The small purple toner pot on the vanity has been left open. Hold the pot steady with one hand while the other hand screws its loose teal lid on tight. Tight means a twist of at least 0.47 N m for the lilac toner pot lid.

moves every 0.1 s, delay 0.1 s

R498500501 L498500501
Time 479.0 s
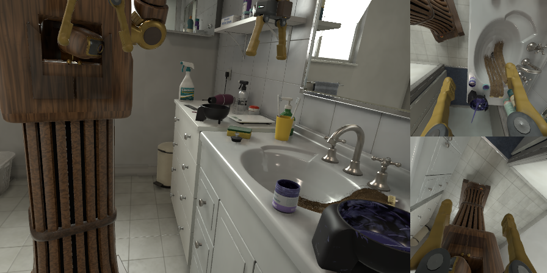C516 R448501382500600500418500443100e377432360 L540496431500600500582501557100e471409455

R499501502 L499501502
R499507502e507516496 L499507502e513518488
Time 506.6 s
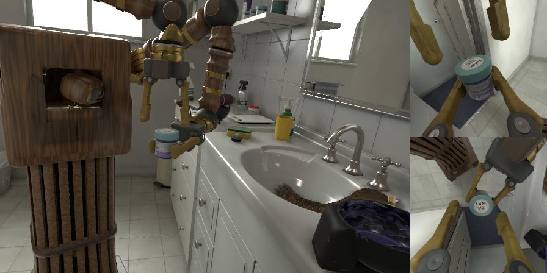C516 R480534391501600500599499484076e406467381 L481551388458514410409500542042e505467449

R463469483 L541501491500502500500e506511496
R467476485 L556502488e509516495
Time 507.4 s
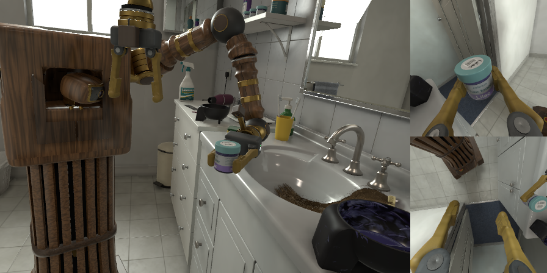C516 R467523384500600500599500484076e391457374 L517552379453514413412500547042e511475450

L573505484500502500500
L565513486
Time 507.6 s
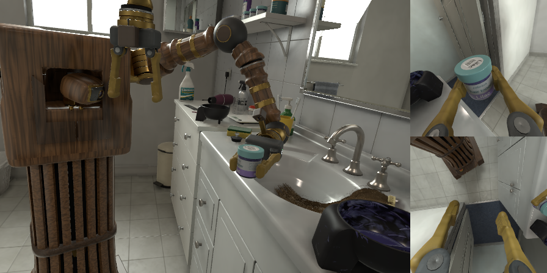C516 R467523384500600500599500484076e391457374 L529553376451514414413500549042e513481449

L551525490
L533532495
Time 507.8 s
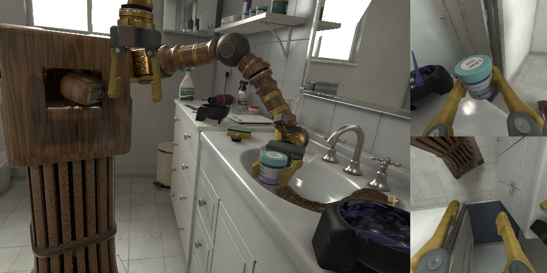C516 R467523384500600500599500484076e391457374 L540555373450514415414500550042e516491448

L517533499
L506528501
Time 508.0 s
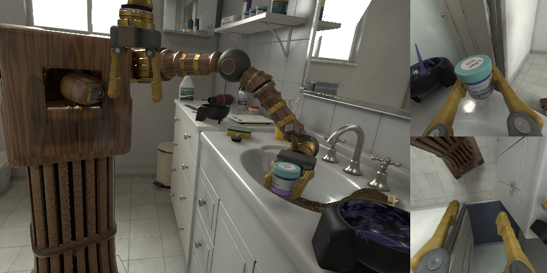C516 R467523384500600500599500484076e391457374 L546561372450515414414500550042e518501448

L500521502
L497513502
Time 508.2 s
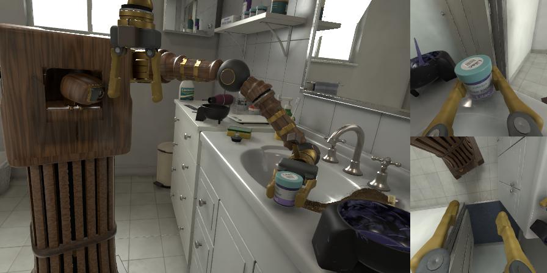C516 R467523384500600500599500484076e391457374 L547565372451514414413500550042e519508448

hold
hold
